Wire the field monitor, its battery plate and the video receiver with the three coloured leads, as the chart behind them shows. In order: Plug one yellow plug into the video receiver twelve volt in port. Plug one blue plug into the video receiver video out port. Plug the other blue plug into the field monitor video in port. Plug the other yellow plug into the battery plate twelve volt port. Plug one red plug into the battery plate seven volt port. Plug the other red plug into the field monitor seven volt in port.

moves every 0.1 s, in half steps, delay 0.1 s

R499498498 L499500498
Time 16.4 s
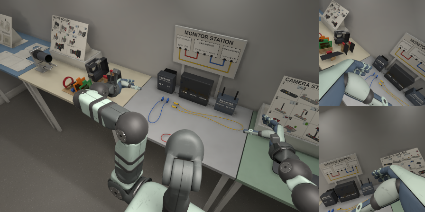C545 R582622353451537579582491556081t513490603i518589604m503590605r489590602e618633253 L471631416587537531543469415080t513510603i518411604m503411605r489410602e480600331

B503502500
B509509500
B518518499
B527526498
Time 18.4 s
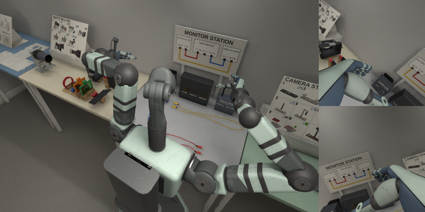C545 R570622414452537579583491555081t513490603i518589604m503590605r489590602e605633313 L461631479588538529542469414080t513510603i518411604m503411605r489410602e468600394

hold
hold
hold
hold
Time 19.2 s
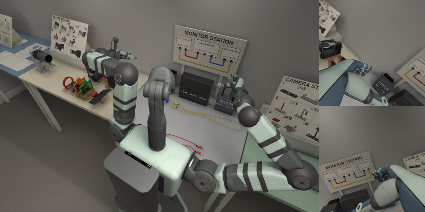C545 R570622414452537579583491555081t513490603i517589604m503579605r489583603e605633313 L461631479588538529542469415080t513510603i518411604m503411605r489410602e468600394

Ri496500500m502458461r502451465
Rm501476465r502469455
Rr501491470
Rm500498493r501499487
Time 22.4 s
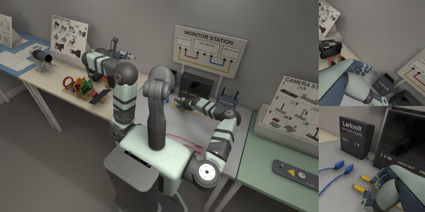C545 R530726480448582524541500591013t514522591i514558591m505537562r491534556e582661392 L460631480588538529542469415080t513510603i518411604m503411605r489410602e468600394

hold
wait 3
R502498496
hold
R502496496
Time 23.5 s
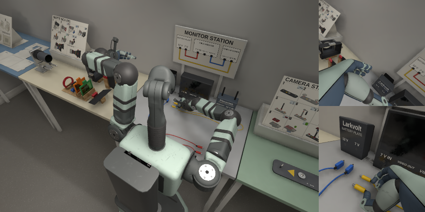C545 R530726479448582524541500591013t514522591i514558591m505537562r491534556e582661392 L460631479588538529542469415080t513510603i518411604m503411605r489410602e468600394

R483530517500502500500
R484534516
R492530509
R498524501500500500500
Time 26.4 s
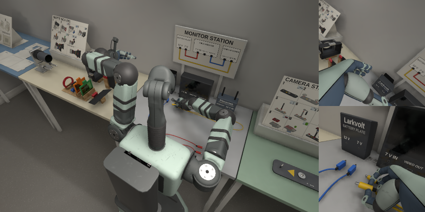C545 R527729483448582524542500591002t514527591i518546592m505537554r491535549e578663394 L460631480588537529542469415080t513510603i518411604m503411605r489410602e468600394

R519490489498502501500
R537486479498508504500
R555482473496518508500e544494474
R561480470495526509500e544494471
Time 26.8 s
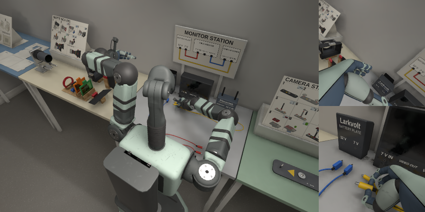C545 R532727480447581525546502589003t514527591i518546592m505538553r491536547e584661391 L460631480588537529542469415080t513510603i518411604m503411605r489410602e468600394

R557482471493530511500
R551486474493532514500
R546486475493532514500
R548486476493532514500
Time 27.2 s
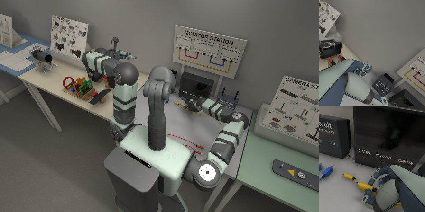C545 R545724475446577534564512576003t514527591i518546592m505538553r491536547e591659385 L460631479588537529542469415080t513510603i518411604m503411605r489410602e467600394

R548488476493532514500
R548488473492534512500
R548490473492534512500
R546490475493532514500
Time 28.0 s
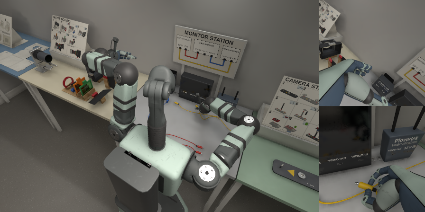C545 R566719465453572551588534533003t514527591i518546592m505538553r491536547e598656377 L461631479588538529542469415080t513510603i518411604m503411605r489410602e467600394

R549496475493534514500e514506486
R549498475492534515500
R546500475493532514500
R546502475492532512500
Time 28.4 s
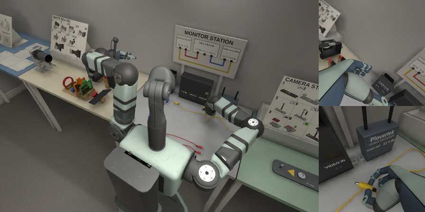C545 R577719460459570559589545508003t514527591i518546592m505538553r491536547e601656374 L461631479588538529542469415080t513510603i518411604m503411605r489410602e467600394

R545504476492532512500
R546504477493532514500
R548508476493534514500
R546508475492534512500e502490493
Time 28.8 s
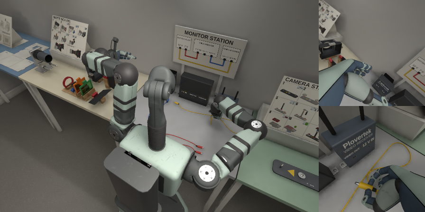C545 R587720455467569564583554484003t514527591i518546592m505538553r491536547e603656371 L460631479588538529542469415080t513510603i518411604m503411605r489410602e467600394

R545508476492532512500e501482492
R546506477493532514500e501486494
R552510478493532514500e503498495
R553514482492532512500
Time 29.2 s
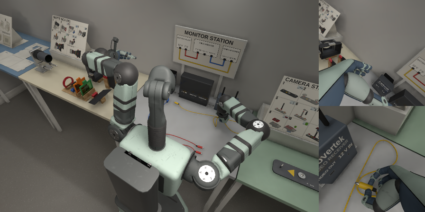C545 R598722450477570567570560461003t514527591i518546592m505538553r491536547e603654369 L460631479588537529542469415080t513510603i518411604m503411605r489410602e468600394

R552520503495526509500
R546524527497516505500e477506532
R532516533497508503500
R520502530
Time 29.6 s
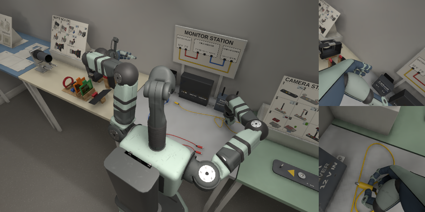C545 R610727453483572568558563448003t514527591i518546592m505538553r491536547e600655375 L461631479588538529542469415080t513510603i518411604m503411605r489410602e468600394

R508498516
hold
hold
hold
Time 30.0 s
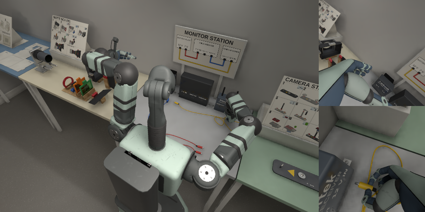C545 R611727456483572567558563447003t514527591i518546592m505538553r491536547e598656377 L461631479588538529542469415080t513510603i518411604m503411605r489410602e468600394

R501498504
R503496513
R501494517503500500500
R501494514
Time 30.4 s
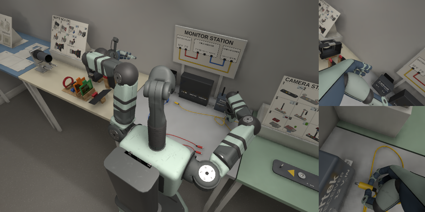C545 R612726458483572568558563448003t514527591i518546592m505538553r491536547e596656379 L461631479588538529542469415080t513510603i518411604m503411605r489410602e468600394

R502496509
R502498506
R504498505
R505498506
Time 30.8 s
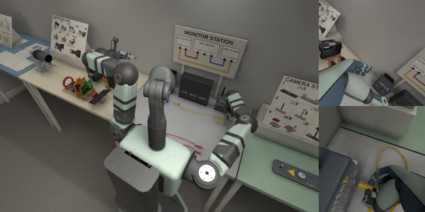C545 R613726461483571568558563448003t514527591i518546592m505538553r491536547e595657381 L461631479588538529542469415080t513510603i518411604m503411605r489410602e468600394

R504498507
R502498506
hold
R503500503
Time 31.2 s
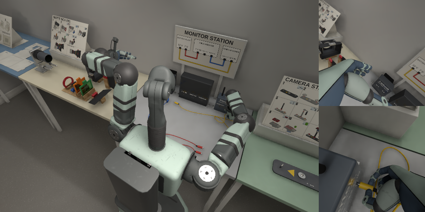C545 R613726462483571568558563448002t513527590i518547592m505538553r491536547e593657382 L460631479588537529542469414080t513510603i518411604m503411605r489410602e468600394

R501500502
hold
hold
Rt504514493i500486491
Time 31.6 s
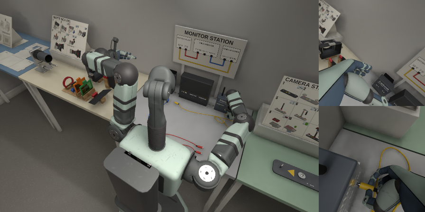C545 R613726462483571568558563448002t513527590i518547592m505538553r491536547e593657382 L461631479588538529542469415080t513510603i518411604m503411605r489410602e468600394

R501498502t505522487i502480485m500500501
Rt506524485i503478482
R501500502i505478481m500500499
R504500505m500500499
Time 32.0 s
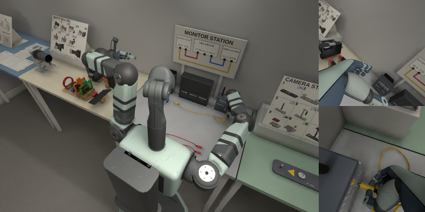C545 R613725462483571568558563449002t512528590i516547592m505538554r491536547e593657383 L460631479588537529542469415080t513510603i518411604m503411605r489410602e468600394

R505500506
R506500508
R509500511
R510498512
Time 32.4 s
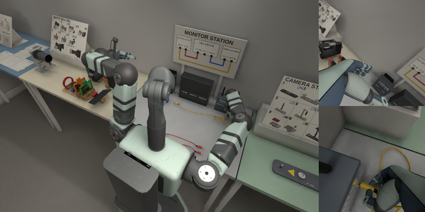C545 R613725463483571568558563448002t512528590i515546592m505538553r491536547e591658384 L460631479588537529542469414080t513510603i518411604m503411605r489410602e468600394

R510498515
R509500514
R507496512502500499500
R507496512
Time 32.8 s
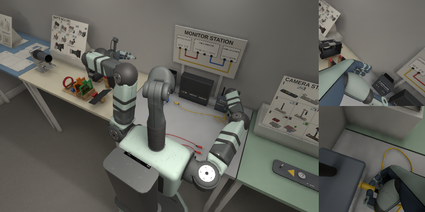C545 R614726464483571568558563448001t511528590i515547592m505538553r491536547e589659386 L460631479588537529542469414080t513510603i518411604m503411605r489410602e468600394

R506498513
hold
hold
Lm500501500
Li498500500m500513500r500507501
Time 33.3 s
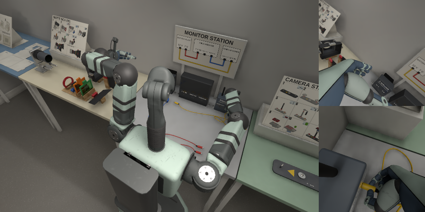C545 R614726465483572568558563448001t510529590i515547592m505538553r491536547e589659387 L460631479588537529542469414080t513510603i518411604m503411605r489410602e468600394

Li497500500m500540488r500532497
Li496500500m501546471r501553476
Li497500500m502534461r502545460
Lm502514470r501522459
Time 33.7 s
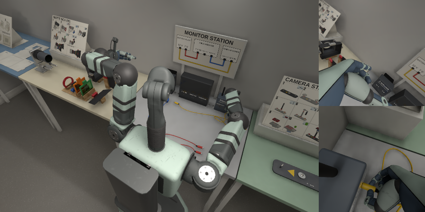C545 R614726465483572568558563448001t510529590i515547592m505538553r491536547e589659387 L460631479588537529542469414062t513510603i514411604m504459577r491463580e468600394

Lr501504477
hold
Lr500499497
R506498511t504512494i503487492
R504496507t501500500i500499500 Lr500500499
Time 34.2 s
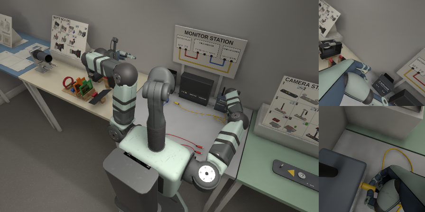C545 R614726465483572568558563448001t510529590i515547592m505538553r491536547e589659386 L460631479588537529542469414061t513511603i513411604m506463563r491466556e468600394

R500496503t500499500i500501500
R495498497
R494494487t500499500
R498484478t500498500i500501500
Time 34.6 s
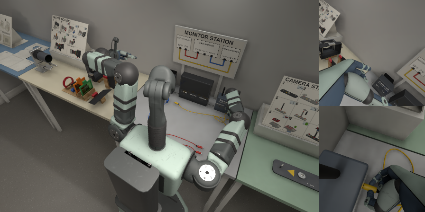C545 R615725465484571568558563448003t510528590i515549593m505538553r491536547e591658384 L461631480588538529542469415061t513511603i513411604m506463563r491466556e468600394

R501472470t500494501i499505500
R505462462t502492501i499510498m500499504r500499504
R509450451502496499500t503495501i499508499m500498506r500498505
R511436439503492495500t503499500i499504499m500499506r500498506
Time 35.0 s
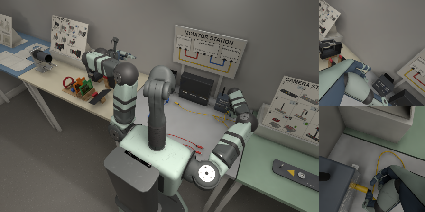C545 R615719458483571569558563449013t511521590i514556592m505537555r491535549e598651376 L460631479588537529542469415061t513511603i513411604m506463563r491466556e467600394

R513426427505486491500t502501500m500500505r500499504e539444416
R509424423507480486500t502501500i500499500m500501504r500500503
R509424423507478484500
R508424426507476484500e518456402
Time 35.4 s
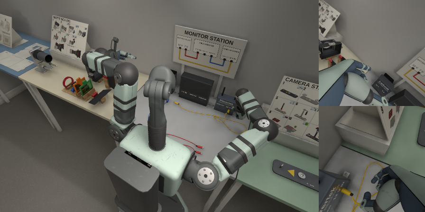C545 R618703442482569570569559459013t514521591i514558592m505537562r491534555e606640355 L461631479588538529542469414061t513511603i513411604m506463563r491466556e467600394

R508424426507476484500
R507424424507476484500
R509424423509476482500e502482399
R510424424509476482500e498488400
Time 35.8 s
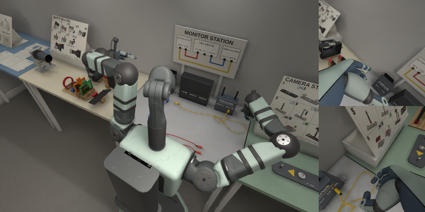C545 R620686426478568570583551477013t514521591i514557592m505537562r491534555e607634332 L461631479588538529542469414061t513511603i513411604m506463563r491466556e467600394

R508424426507476484500
R508424426507476484500
R508428428507478484500
R506432432507480486500
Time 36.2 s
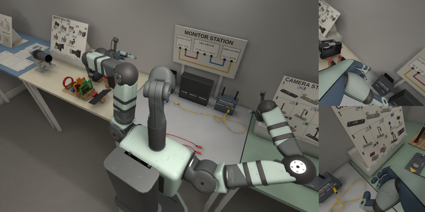C545 R621669409474566570592540496013t514521591i514557592m505537562r491534555e607637312 L461631479588538529542469414061t513511603i513411604m506463563r491466556e468600394

R504442442505486491500
R502456459
R499474477
R498488491
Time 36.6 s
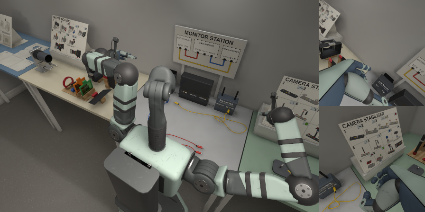C545 R623658398473566570594535504013t514521591i514557592m505537562r491534555e606639305 L461631479588538529542469414061t513511603i513411604m506463563r491466556e468600394

hold
hold
hold
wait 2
R496498501
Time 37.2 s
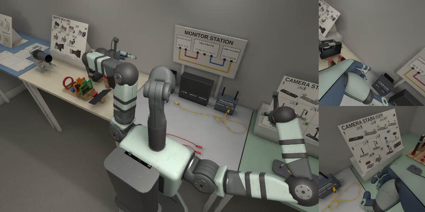C545 R623658397473566570594535504013t514521591i514557592m505537562r491534555e606639304 L461631479588538529542469415061t513511603i513411604m506463563r491466556e468600394

hold
hold
hold
L497500500
L502506506498500501500
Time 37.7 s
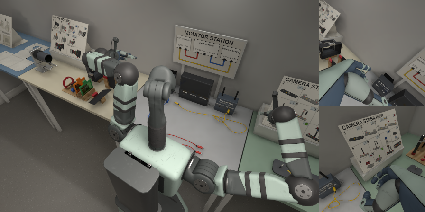C545 R622658397473566570594535504013t514521591i514557592m505537562r491534555e606639305 L461631479588538529542469415061t513511603i513411604m506463563r491466556e468600394

L510516515495498504500
L517526527492498506500e516506516
L526536538489498509500e515508521
L533550546486496511500e524510529
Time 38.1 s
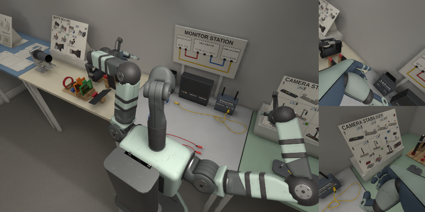C545 R622658397473566570594535504013t514521591i514557592m505537562r491534555e606639305 L465637485586544528544466417061t513511603i513411604m506463563r491466556e471601398

L541564552484496516500e532514536
L551578559483496517500e536520540
R497500500 L560592560481496518500e541526544
L568606558481496521500e547532547
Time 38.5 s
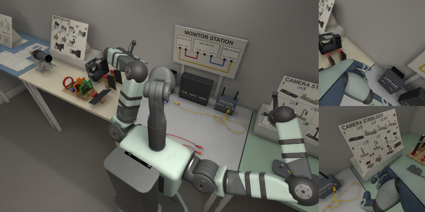C545 R622658398473566570594535504013t514521591i514557592m505537562r491534555e606639305 L476655497578558523551462423061t513511603i513411604m506463563r491466556e478606406

L576620554482496522500e552538548
L584636545484496521500e552546548
L589648533484496521500e554552546
L592654517485496520500e554558543
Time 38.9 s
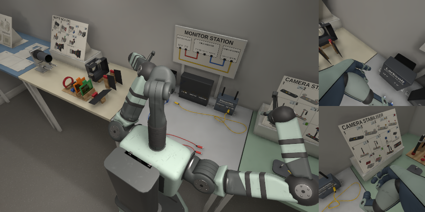C545 R622658398473566570594535504013t514521591i514557592m505537562r491534555e606639305 L495685507567573516559461429061t513511603i513411604m506463563r491466556e489615417

L586652504490494519500e549558537
L570632494496490517500e539550528
L548598492503486516500e528536518
L526562491507482515500e519524510
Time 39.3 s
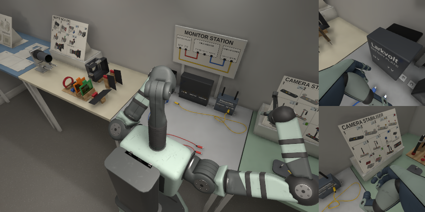C545 R623658398472566570594535504013t514521591i514557592m505537562r491534555e606639304 L510714507555582517569467435061t513511603i513411604m506463563r491466556e498625423

L515538490510478515500e512516505
L511524488513478515500e508512504
L508512485514480514500e507510502
L507504484515482511500e507510502
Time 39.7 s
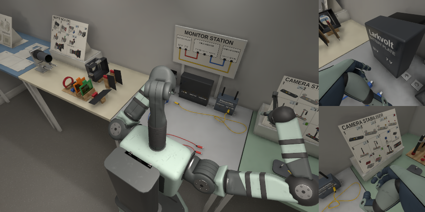C545 R622658398473566570594535504013t514521591i514557592m505537562r491534555e606639304 L514720505542585532581480445061t513511603i513411604m506463563r491466556e500628423

L506500479513482510500e507508502
L506496476513482510500e507508502
L505492475513486510500e507508502
L504488476514488507500e506508501
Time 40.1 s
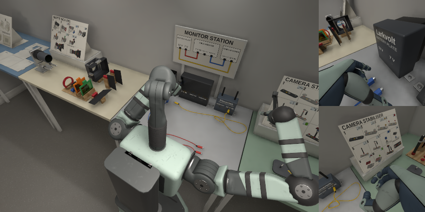C545 R622658398473566570594535504013t514521591i514557592m505537562r491534555e606639304 L515719500531584545588492454061t513511603i513411604m506463563r491466556e501629424

L502486477512488505500e506506501
L502486480509490505500e506506501
L502488483507492505500e506506501
L499492486505494503500e504506502
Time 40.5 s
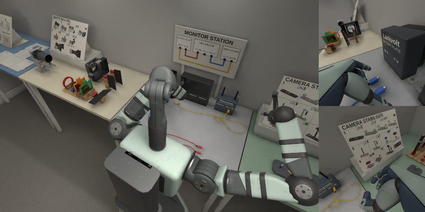C545 R622658398473566570594535504013t514521591i514557592m505537562r491534555e606639305 L516716496524581553592499461061t513511603i513411604m506463563r491466556e501629423

L500492490504496502500e503504500
L498494494503496500500
hold
hold
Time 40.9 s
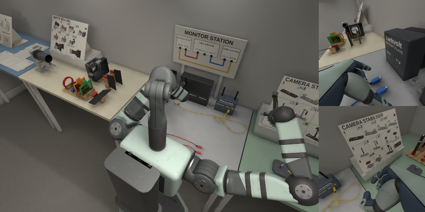C545 R622658398473566570594535504013t514521591i514557592m505537562r491534555e606639305 L516715495522580555593500463061t513511603i513411604m506463563r491466556e502630423

hold
hold
hold
L496498498
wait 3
L497512500t500497501i500503501e496512517
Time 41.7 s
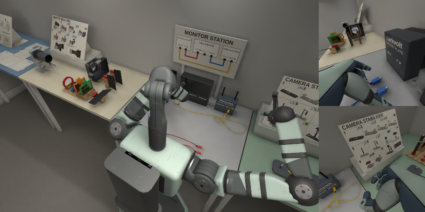C545 R622658398473566570594535504013t514521591i514557592m505537562r491534555e606639305 L516715495522580555593500463061t513511603i513411604m506463563r491466556e502629423

L497526500t500493501i500506501e496522529
L496540501t500491499i500509498
L496544501t500490494i500510493
L499536498500502500500t500490489i500510489
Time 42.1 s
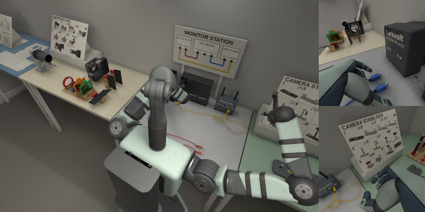C545 R622658398473566570594535504013t514521591i514557592m505537562r491534555e606639305 L515723495522580555593500463045t513500603i513422602m506463563r491466556e502635428

L497524497t500490488i500509489
L496512498t500490491i500509493
L497504500t500490496i500509497
Lt501490499i501507500
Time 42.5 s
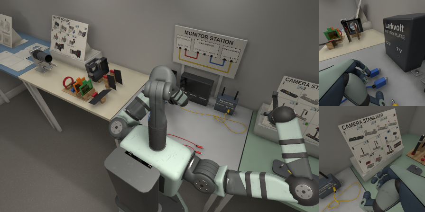C545 R622658397473566570594535504013t514521591i514557592m505537562r491534555e606639304 L515726495522580555593500462025t513487591i513435591m506463563r491466556e503637429

Lt501496500i501505500
Li501504500
Li500503500
Lt500499500i500503500
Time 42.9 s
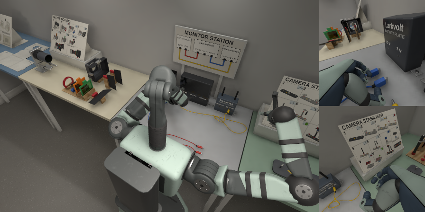C545 R622658398473566570594535504013t514521591i514557592m505537562r491534555e606639304 L516727495522580555593500462018t514483591i514441592m506463563r491466556e503637429

L495506504501496502500t500497500i500503500
L493514511502492506500t500495500
L495520512503490510500e520546509
L495524512505488512500t500499499i500502499m500500499e519556513
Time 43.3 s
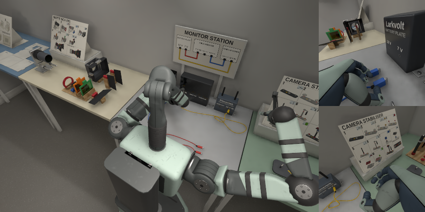C545 R622658398473566570594535504013t514521591i514557592m505537562r491534555e606639305 L515729497515580557594505467013t514479591i514444592m506463563r491466556e506643430

L495524509505490509500t500501500i500501500e516550510
L494522505502494506500t500499500
L496518501t500498500i500502500
L497514500t500499500i500499500m500500501
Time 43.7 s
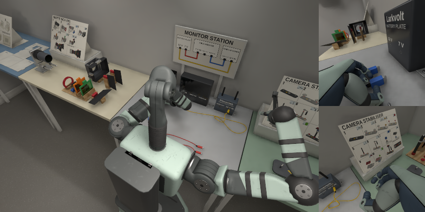C545 R622658398473566570594535504013t514521591i514557592m505537562r491534555e606639304 L514734498508580559595511472011t514478591i514445591m506463562r491466556e508651432

L497508500t500499500i500499500
hold
Li500501500
Lt500496500i500505500
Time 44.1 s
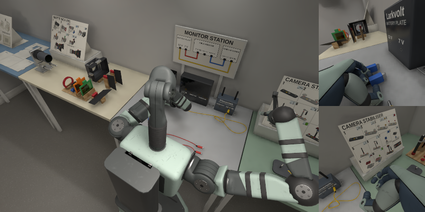C545 R622658397473566570594535504013t514521591i514557592m505537562r491534555e606639304 L514735498508580559595511472010t514477591i514444591m506463562r491466556e509652432

Lt500495500
Li501505500
Li500499500
Li500499500
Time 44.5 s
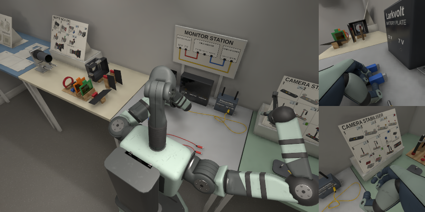C545 R622658398473566570594535504013t514521591i514557592m505537562r491534555e606639305 L514735499508580559595511472004t514472591i515449592m506463562r491466556e508652432

Lt501499500
Lt501497500
Lt500496500
hold
